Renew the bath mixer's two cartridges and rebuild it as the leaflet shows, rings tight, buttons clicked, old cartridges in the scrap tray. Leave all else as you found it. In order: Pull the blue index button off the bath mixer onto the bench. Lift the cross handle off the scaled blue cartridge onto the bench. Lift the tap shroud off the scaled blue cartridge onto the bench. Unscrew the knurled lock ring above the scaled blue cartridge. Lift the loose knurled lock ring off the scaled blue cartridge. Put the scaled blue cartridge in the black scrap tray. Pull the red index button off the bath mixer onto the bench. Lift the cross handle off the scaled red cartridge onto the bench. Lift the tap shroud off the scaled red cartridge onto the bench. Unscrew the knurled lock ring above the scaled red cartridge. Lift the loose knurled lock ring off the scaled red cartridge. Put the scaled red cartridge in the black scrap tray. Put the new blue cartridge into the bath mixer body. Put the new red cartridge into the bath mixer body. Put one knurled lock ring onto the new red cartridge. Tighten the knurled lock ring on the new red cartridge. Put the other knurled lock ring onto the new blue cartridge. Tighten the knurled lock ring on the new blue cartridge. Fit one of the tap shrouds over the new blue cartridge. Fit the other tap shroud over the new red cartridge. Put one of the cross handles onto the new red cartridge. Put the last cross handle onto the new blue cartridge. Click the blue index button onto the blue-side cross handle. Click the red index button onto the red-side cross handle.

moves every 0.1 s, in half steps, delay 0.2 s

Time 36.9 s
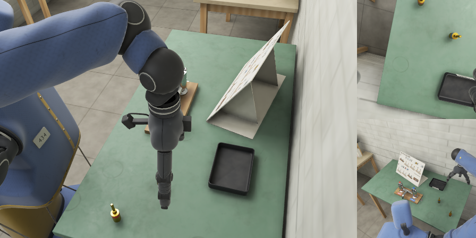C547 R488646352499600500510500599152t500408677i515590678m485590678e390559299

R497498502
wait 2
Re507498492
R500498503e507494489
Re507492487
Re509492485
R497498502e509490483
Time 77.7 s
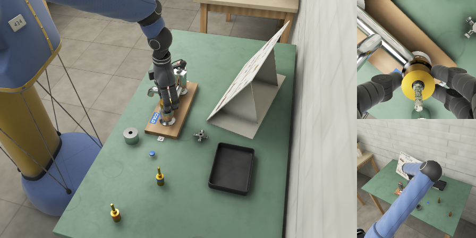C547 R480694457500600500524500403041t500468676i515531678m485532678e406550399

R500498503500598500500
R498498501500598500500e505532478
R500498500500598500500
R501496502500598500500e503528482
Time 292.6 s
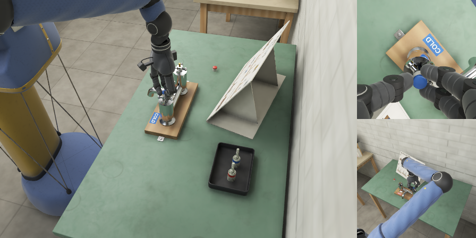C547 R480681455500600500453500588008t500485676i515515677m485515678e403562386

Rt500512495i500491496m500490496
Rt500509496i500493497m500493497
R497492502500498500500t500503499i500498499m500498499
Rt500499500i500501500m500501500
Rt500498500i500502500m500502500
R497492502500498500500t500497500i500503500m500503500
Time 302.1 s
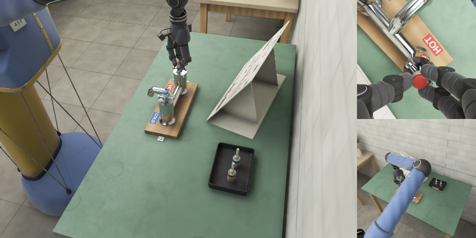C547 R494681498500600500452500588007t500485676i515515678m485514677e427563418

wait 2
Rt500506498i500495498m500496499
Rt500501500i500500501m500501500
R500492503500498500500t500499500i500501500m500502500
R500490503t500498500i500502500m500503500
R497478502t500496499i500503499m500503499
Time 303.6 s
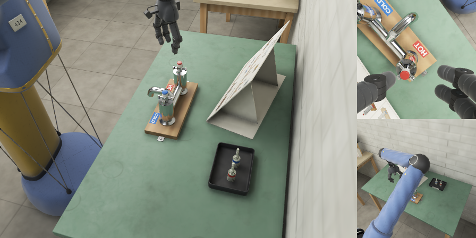C547 R481657502501600500452501587059t500458677i515540679m485539678e414542418

R470468511
R485484507
hold
R498498504
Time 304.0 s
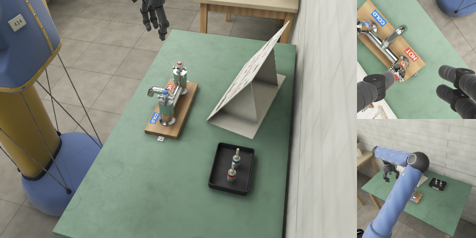C547 R472648505500600500452500588060t500458677i515540679m485540678e409538418

hold
R497498502
hold
R497498502
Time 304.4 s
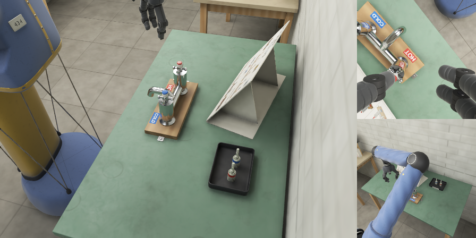C547 R472647505500600500452500588060t500458677i515540679m485540678e410538418

R497498502
hold
hold
hold
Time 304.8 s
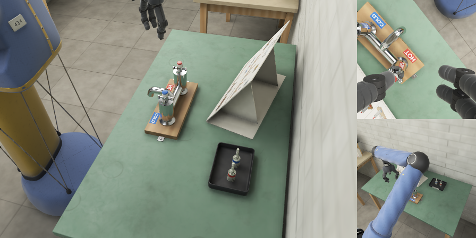C547 R472648505500600500452500588060t500458677i515540679m485540678e410538418

hold
hold
hold
hold
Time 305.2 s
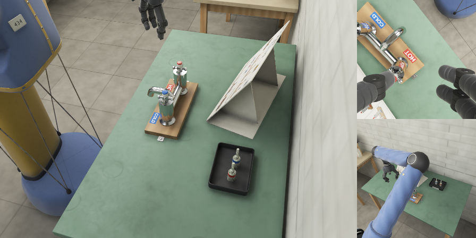C547 R472648505500600500452500588060t500458677i515540679m485540678e410538418

done
